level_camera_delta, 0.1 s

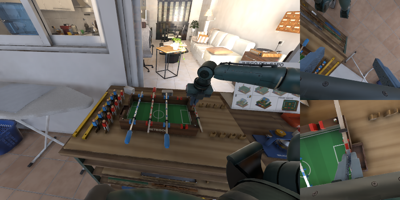R 238 380 462, 3 98 20, 99 0 -11, 7. L -304 89 47, 0 100 0, -93 0 -38, 110. Base. Head -22 38. Camera 483, 0 61 79, 100 0 0

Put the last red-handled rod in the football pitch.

R453498505500500500493 L500500500 B500500500 E501500
